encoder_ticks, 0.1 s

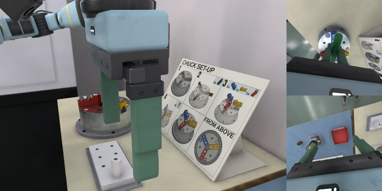R joints 4 113 16 125 -66 85 -142, 312 -387 300, 0 0 -100, 0 100 0, 110. L joints 103 60 -82 98 -87 100 85, 461 361 260, 1 -1 -100, 73 -69 1, 17. Torso joints 509. Base. Camera 255 -598 413, 34 89 -31, 93 -36 -2
2092,3331,2228,3470,1297,3012,434,110,3221,2730,1118,3158,1063,3190,3012,17,509,0,0,2048

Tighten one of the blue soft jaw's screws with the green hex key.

2096,3329,2228,3471,1297,3013,435,110,3237,2733,1099,3159,1071,3181,3341,0,509,0,0,2048
